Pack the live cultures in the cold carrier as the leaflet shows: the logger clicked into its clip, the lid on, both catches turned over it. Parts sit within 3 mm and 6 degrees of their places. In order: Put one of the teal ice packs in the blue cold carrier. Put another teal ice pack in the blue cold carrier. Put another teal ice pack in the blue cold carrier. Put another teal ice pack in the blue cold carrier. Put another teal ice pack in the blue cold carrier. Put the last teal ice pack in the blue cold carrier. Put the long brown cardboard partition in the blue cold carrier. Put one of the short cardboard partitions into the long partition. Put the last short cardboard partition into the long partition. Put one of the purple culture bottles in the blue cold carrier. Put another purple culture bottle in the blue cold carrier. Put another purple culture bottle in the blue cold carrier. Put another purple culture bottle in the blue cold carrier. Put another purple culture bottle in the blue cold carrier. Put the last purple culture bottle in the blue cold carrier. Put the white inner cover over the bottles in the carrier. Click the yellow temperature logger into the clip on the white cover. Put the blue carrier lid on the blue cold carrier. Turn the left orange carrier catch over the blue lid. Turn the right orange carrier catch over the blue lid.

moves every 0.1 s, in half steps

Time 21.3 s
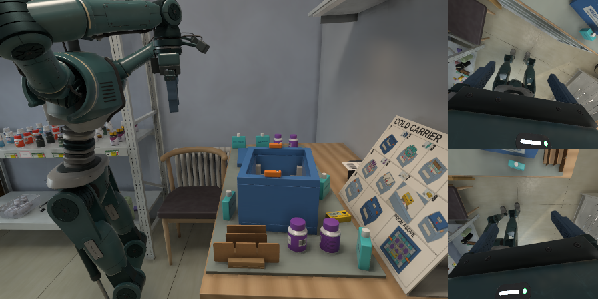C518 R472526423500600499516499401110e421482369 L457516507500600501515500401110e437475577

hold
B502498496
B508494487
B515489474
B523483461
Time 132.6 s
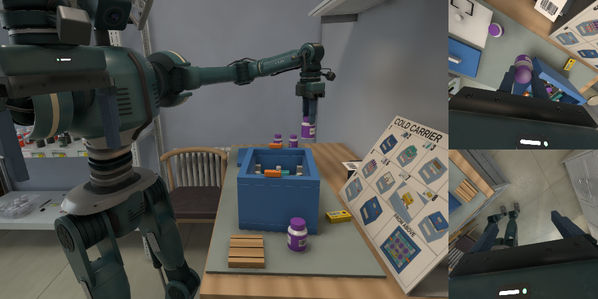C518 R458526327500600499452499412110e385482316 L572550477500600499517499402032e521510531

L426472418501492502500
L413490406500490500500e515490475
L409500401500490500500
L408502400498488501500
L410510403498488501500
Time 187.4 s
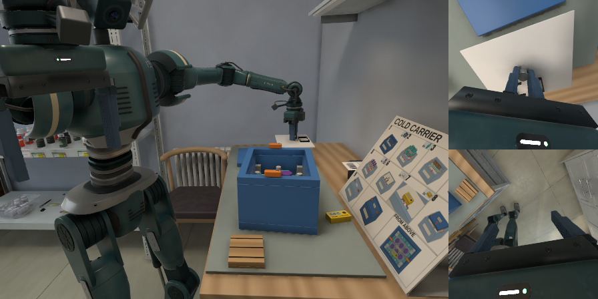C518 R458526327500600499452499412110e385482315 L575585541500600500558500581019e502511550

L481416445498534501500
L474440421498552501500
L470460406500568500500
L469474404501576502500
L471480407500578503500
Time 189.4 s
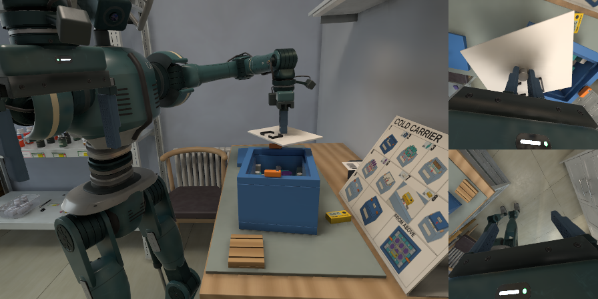C518 R458526327500600499452499412110e385482316 L547555458500600500485500401019e523505528

L469488404500576500500
L469504412500564500500
L472522422500552500500
L483548447500534500500
L490570469500518500500
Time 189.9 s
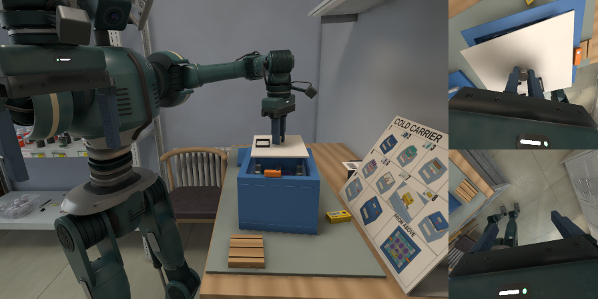C518 R458526327500600499452499412110e385482316 L540557437500600501438501422019e532506511

L497564487497506500500e504520492
L499544496
L500522500
L500514503500500500500
hold
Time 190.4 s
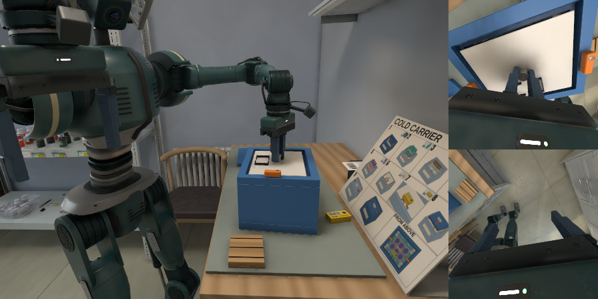C518 R458526327500600499452499412110e385482316 L539569435500600500434500425019e532510510

L500502500
hold
L500500500
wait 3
L502502499503500500500
L502504496
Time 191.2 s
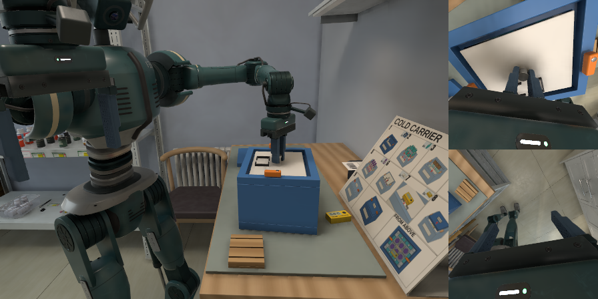C518 R458526327500600499452499412110e385482316 L539570435500600501434501425019e532510509

L502508496
L500510500
L498510501
L500510500
L500512500
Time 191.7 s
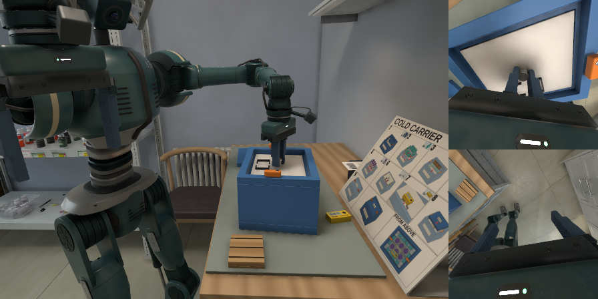C518 R458526327500600499452499412110e385482316 L539572434500600501434501425019e532511508

L500512500
L500510500
L500510500
L500512500
L500512500
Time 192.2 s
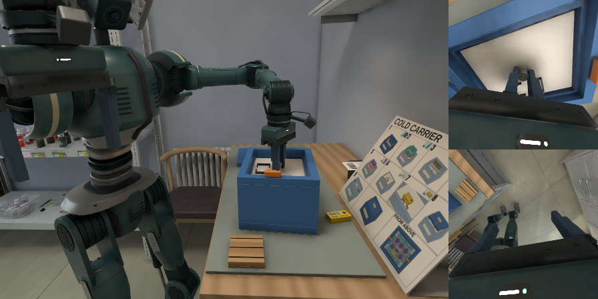C518 R458526327500600499452499412110e385482316 L539575434500600501434501425019e532512508

L500512500
L500512500
L500510500
L500510500
L500510500
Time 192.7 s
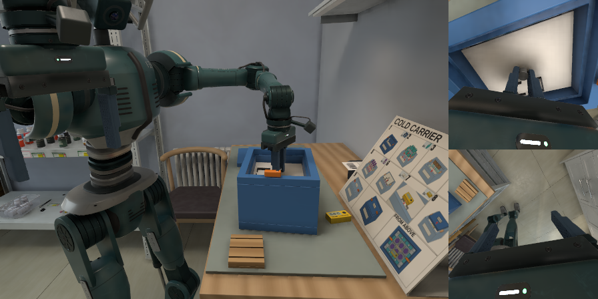C518 R458526327500600499452499412110e385482316 L539579434500600501434501425019e532513508

L500510500
hold
hold
L500500500
hold
hold
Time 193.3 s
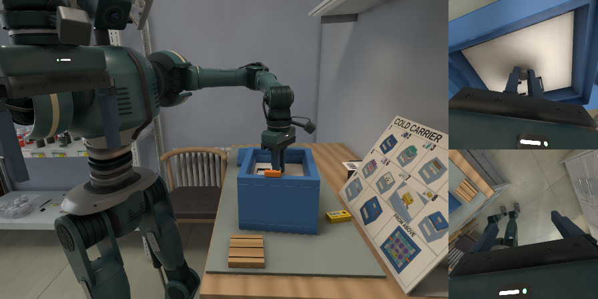C518 R458526327500600499452499412110e385482316 L539579434500600501434501425019e532514508

hold
hold
hold
L500500500500500500510
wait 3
L500492500
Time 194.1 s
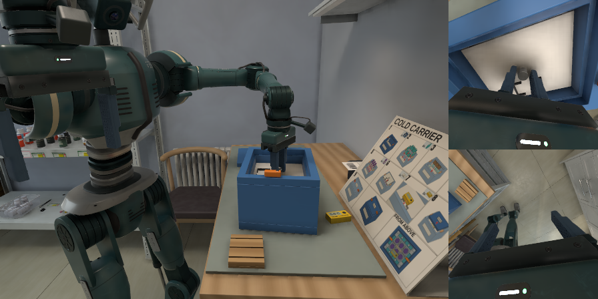C518 R458526327500600499452499412110e385482316 L539579434500600501434501425029e532514508

L502476499500496500500
L509460495500484500500
L516450492500466500500
L524454488500448500522
L527466486501434502500
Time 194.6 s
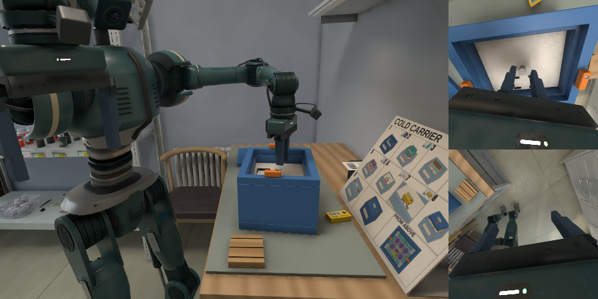C518 R458526327500600499452499412110e385482316 L542570433500600501448501415029e533510507

L530480486501426502500
L528488487500422500500
L528494487499422498500
L527496489499422498500e503492485
L524498488500422500500
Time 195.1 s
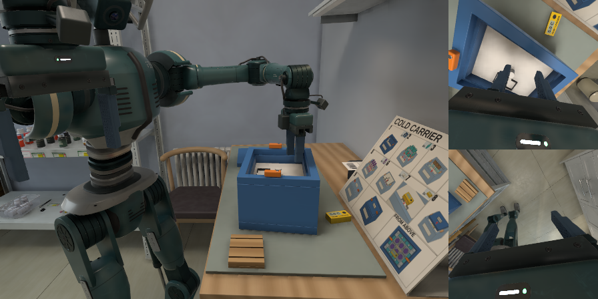C518 R458526327500600499452499412110e385482316 L550566429499600501522501402051e534509502

L524500488500420500500
L524502488500420500500
L524500488500422500500
L522498490500422500500
L522500490499420498500
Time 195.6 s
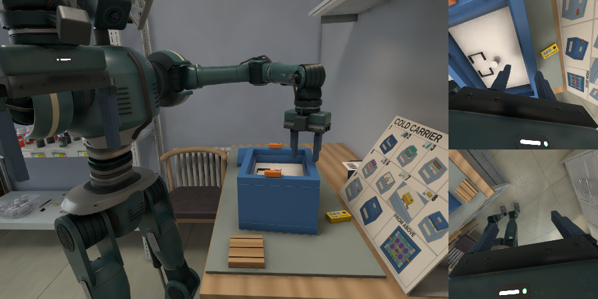C518 R458526327500600499452499412110e385482316 L557566426498600500581501442051e535509498

L522500490499420498500
L522500490500420500500
L522500490500422500500
L522500490500422500500e502492483
L524500488500422500500
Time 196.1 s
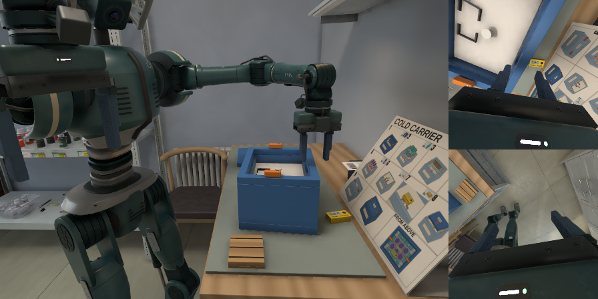C518 R458526327500600499452499412110e385481316 L562566424499600499600501504051e535509494

L524500488502422499500
L522500490502422499500
L524500488500420500500
L524500488500422500500
L525502490500422500500
